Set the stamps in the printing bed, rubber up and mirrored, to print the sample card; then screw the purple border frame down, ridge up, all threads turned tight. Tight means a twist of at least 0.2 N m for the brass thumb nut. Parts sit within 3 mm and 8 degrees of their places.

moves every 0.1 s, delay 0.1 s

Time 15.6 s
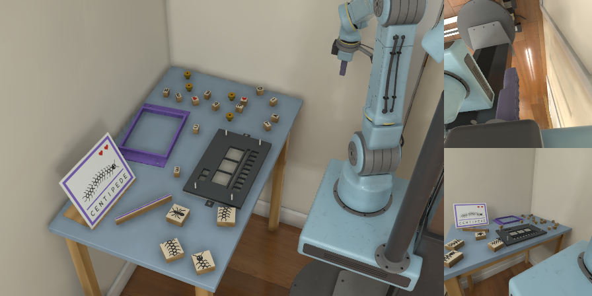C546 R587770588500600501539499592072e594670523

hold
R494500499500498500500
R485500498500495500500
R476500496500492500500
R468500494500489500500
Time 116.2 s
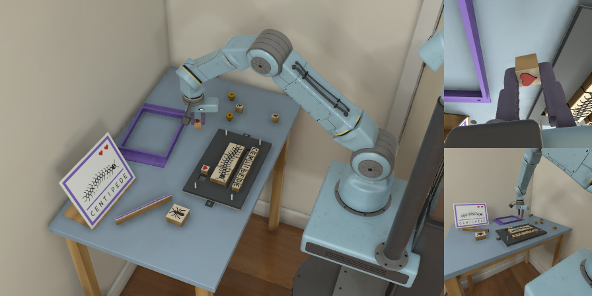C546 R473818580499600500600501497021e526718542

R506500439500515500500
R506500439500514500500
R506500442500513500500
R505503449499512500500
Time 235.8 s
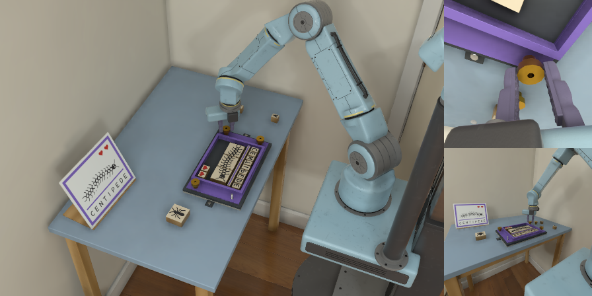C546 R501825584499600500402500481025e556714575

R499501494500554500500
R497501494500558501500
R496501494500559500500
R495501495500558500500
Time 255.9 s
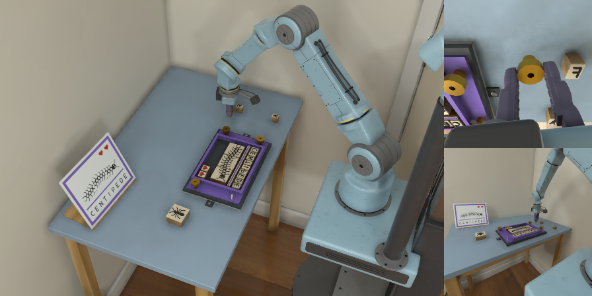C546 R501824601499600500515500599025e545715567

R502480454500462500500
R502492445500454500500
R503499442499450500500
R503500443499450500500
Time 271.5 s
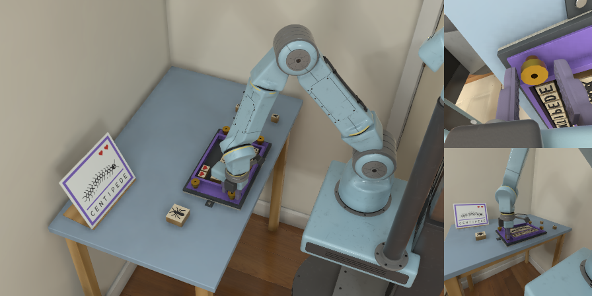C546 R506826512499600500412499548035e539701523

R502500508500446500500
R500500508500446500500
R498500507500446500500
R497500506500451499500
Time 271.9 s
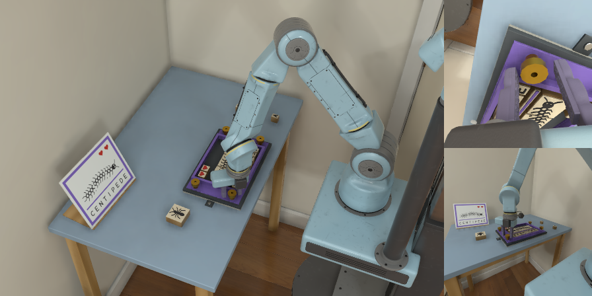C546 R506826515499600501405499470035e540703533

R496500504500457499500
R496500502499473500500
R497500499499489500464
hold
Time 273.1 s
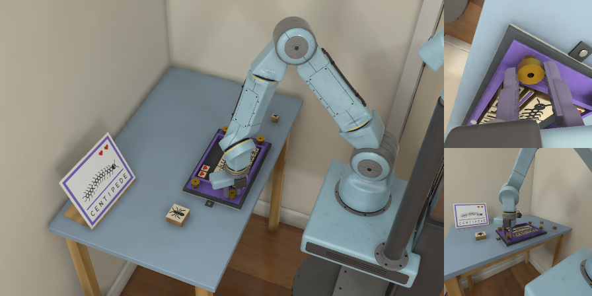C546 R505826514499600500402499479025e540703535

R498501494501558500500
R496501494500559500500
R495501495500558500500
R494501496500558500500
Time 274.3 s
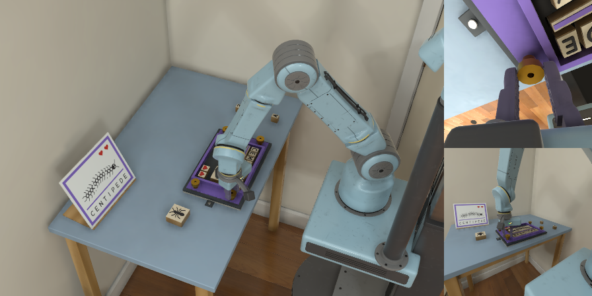C546 R500826511499600500573501568025e538702508

R497501507501559501500
R498501508501559501500
R500501507500558500500
R501501507500558501500
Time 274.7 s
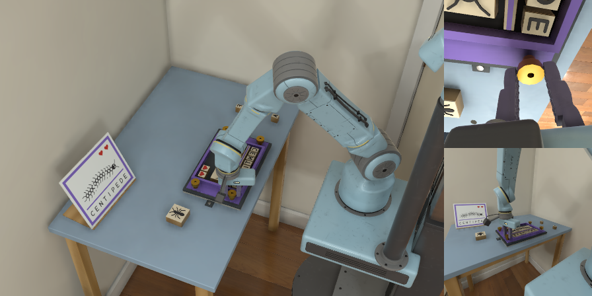C546 R499826514499600500599501487025e537704500

R503501506500558501500
R504501505500558501500
R505501504500557500500
R503501503501541500500
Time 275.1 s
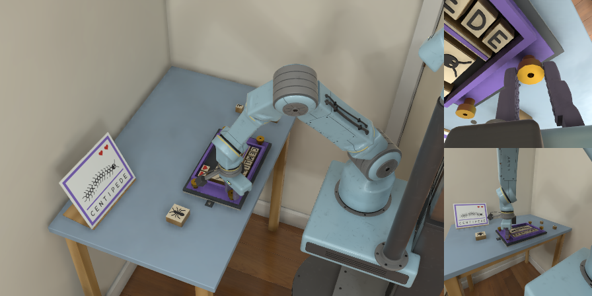C546 R501826516499600499554500416025e537706491

R501501501501518500500
R500501501
hold
R500501501500500501510
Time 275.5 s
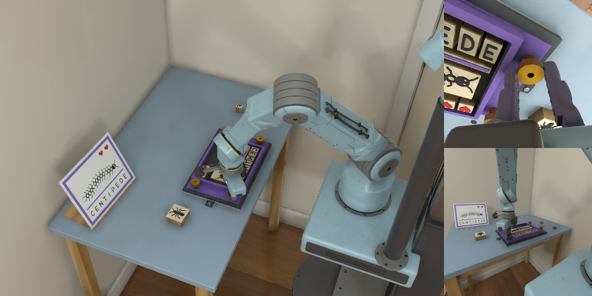C546 R501826516500600500530500405025e537708486

hold
R500500500
hold
R500500500
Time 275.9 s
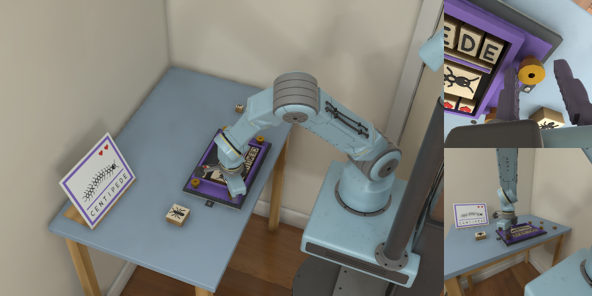C546 R501826516499600500530500405035e537708487

R499500501500495500500
R498500503500490500500
R496500502500478499500
R495500498500463499500
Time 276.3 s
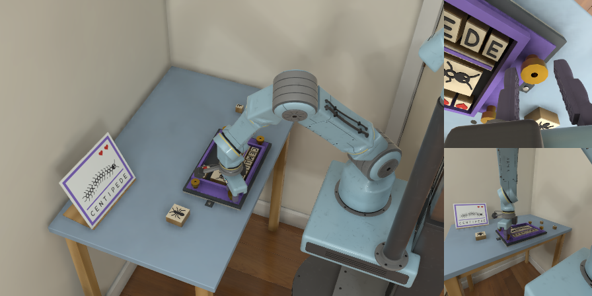C546 R501826517499600500540500408035e536708488

R494500496500453500500
R495500495500448500500
R496500494501446500500
R497500492500446500500
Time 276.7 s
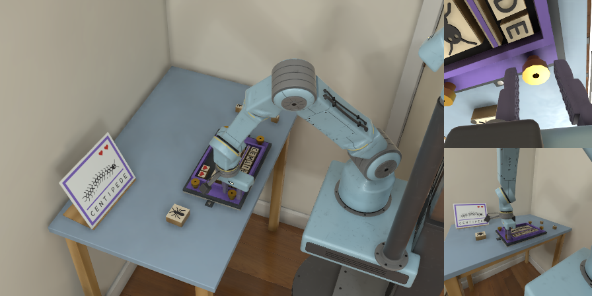C546 R499826515499600500591501458035e536706495

R499500492500447499500
R501500493500446499500
R502500492500447500500
R503500493500447500500
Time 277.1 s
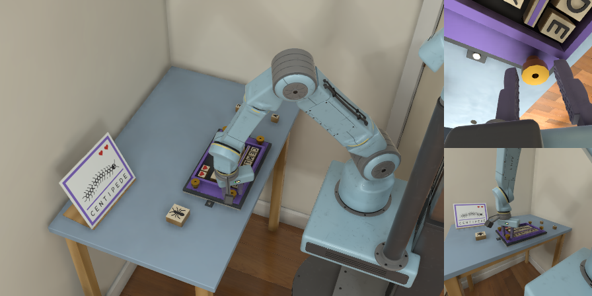C546 R498826512499600500593501537035e537704502

R505500494500446500500
R507500495500446500500
R507500497500446499500
R507500498500447499500
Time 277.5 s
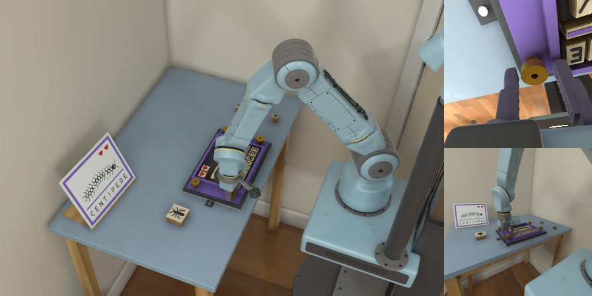C546 R501826510499600500537500593035e538702509

R508500500500446500500
R508500501500446500500
R507500502500446500500
R507500504500447500500
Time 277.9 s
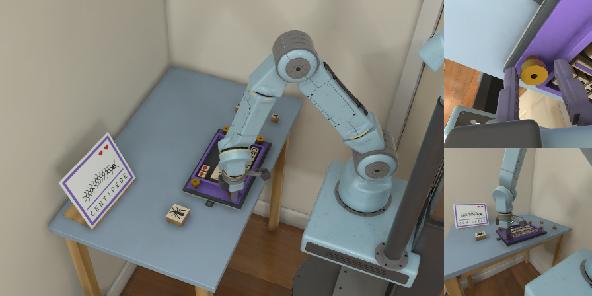C546 R504826510499600500458500591035e538702516

R506499506500446500500
R504500506500447500500
R503500507500447500500
R502500508500447499500
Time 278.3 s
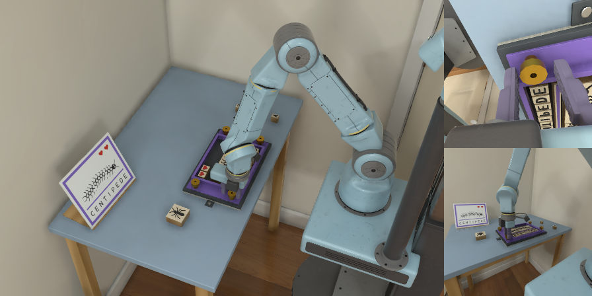C546 R506826512499600500405499532035e539702525

R501500508500446499500
R498501508500445500500
R497500506499450500500
R496500504499457500500
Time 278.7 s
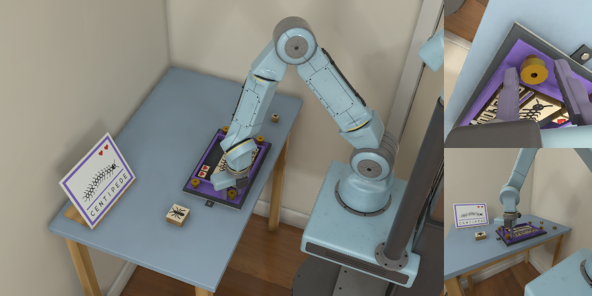C546 R506826516499600500412499453035e540703535

R496500502500472500500
R497500500500489500465
R498500499500498500500
hold
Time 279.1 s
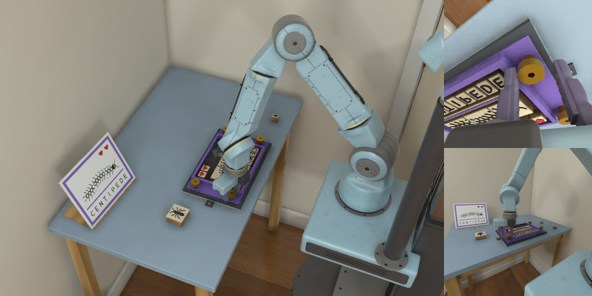C546 R504826516499600500433499426031e540705541

hold
R500500500500501500500
R501500498500517500500
R502501496500539500500
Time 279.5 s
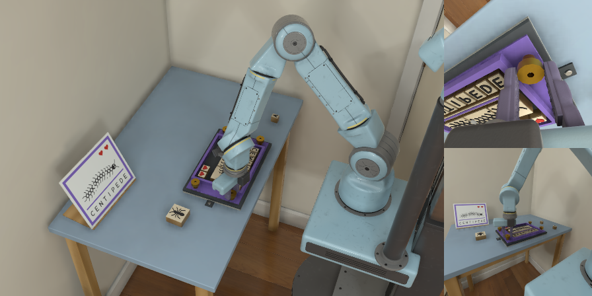C546 R504826516499600500430499428025e540705541

R502501494500552500500
R501501493500557500500
R500501493500558500500
R498501493500559500500
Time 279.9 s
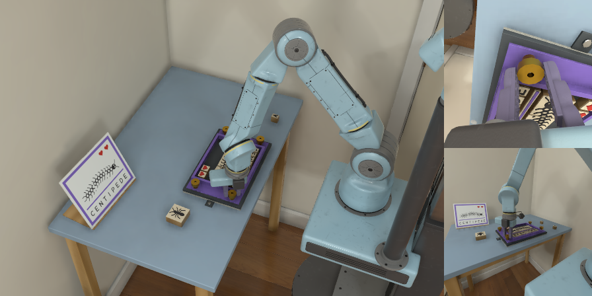C546 R505826514499600500400499498025e539703533

R497501494500558500500
R495501494500558500500
R494501495500558500500
R493501496500559500500
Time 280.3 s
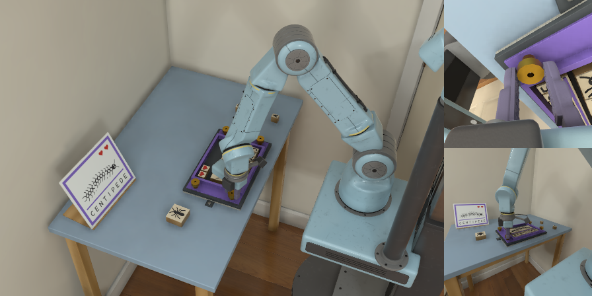C546 R505826511499600500434500575025e539702523

R492501498500558500500
R492501500501559500500
R492501501501559501500
R492501503501558501500
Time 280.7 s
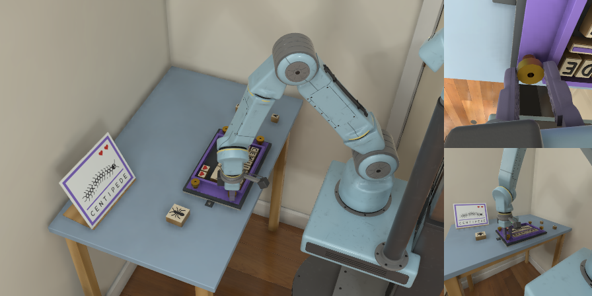C546 R502826510500600500515500599025e538702514

R493501504500558501500
R494501506500558501500
R495501507500559501500
R496501507500559501500
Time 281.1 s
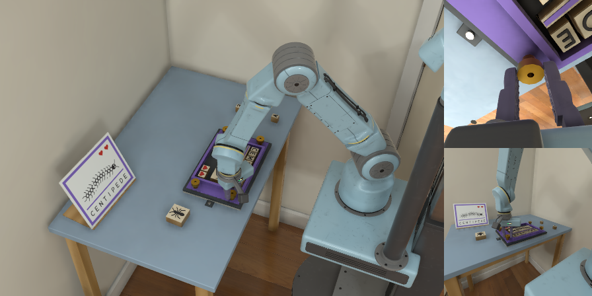C546 R500826512499600500585501553025e537703506

R498501508500560500500
R500501508500558500500
R501501507501558501500
R503501507501558501500
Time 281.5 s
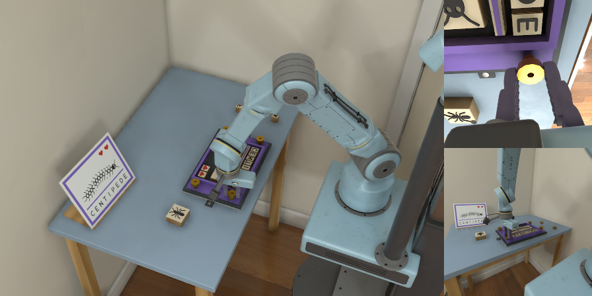C546 R499826514499600499595500468025e537704499

R504501506500559500500
R505501505500558500500
R504500503501544501500
R502500502501520501500
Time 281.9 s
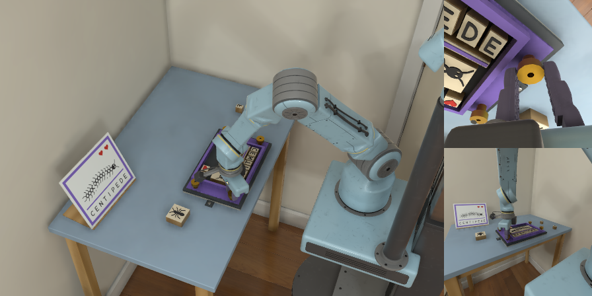C546 R501826516499600500539500408025e536707489

hold
hold
R500500501500500500510
hold
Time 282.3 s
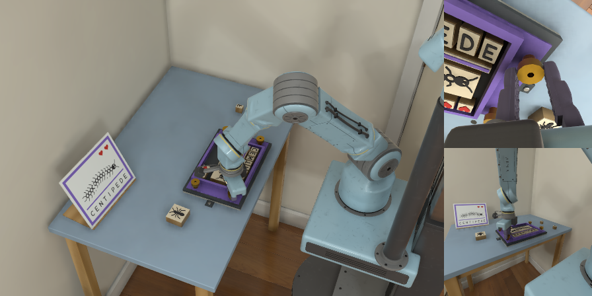C546 R501826516499600500530500405025e537708487

hold
hold
R500501500500499500500
R499500501500494500500
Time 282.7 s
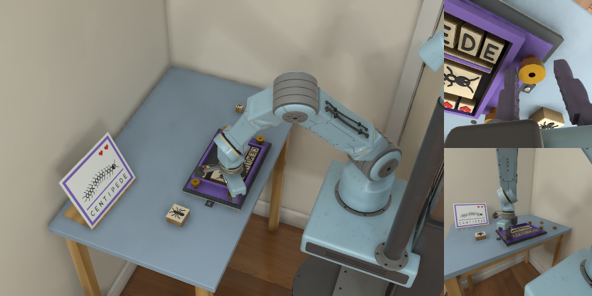C546 R501826517499600500530500405035e536708487

R497500502500486500500
R495500500500471500500
R494500498500458499500
R495500495500451499500
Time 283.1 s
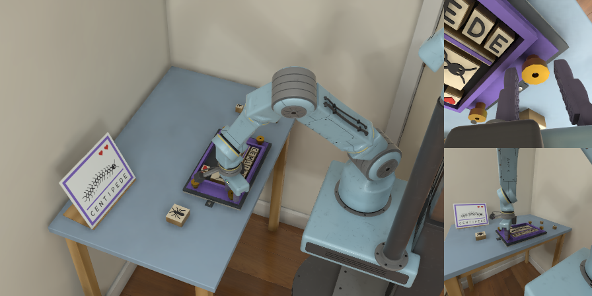C546 R500826517499600500558500419035e536707490

R495500494500447500500
R497500493500447500500
R498500493500447500500
R500500492500445500500
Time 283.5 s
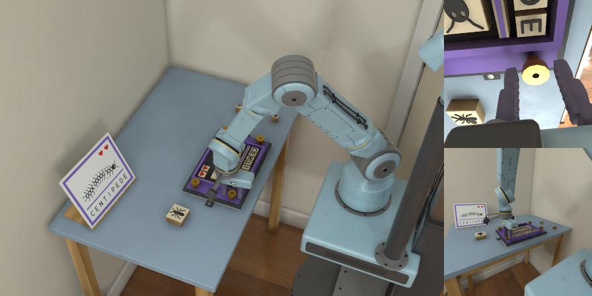C546 R498826514499600500599501485035e536705498

R501500493500446500500
R503500492500445500500
R504500493501446499500
R505500495501447499500
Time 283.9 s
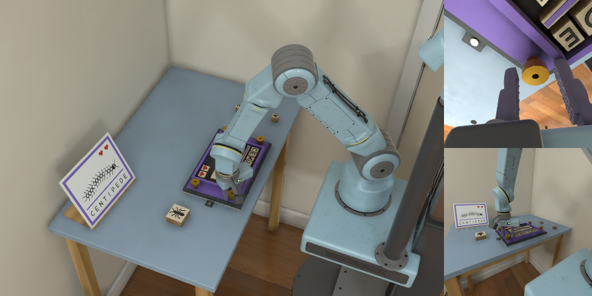C546 R499826511499600500579501562035e537703505

R506500496500447500500
R508500497500447500500
R508500498500446500500
R508500500500446499500
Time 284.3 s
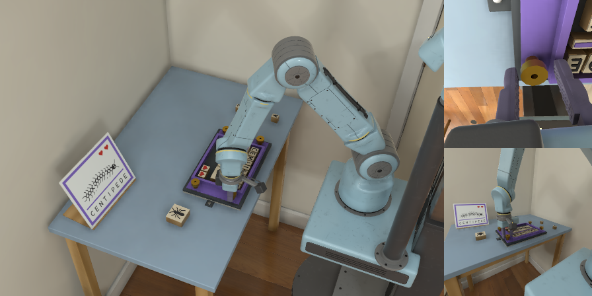C546 R502826509499600500510500600035e538702511

R508500502500446499500
R507500503500447500500
R506500505500446500500
R505499506500446500500
